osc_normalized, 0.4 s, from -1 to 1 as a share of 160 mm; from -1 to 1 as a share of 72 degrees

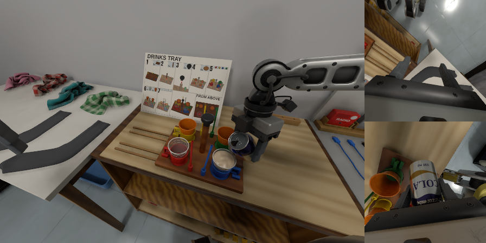R 311 -252 131, -19 4 -98, -97 -17 18, 64. L 345 300 243, 0 0 -100, 0 100 0, 75. Base. Head -13 41. Camera 122 -19 445, 73 -16 -66, -22 -98 0

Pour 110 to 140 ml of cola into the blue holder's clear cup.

[0.000, 0.000, 0.000, 0.000, 0.000, 0.000, -0.05, 0.000, 0.000, 0.000, 0.000, 0.000, 0.000, -0.36, 0.000, 0.000, 0.000, 0.000, 0.000]
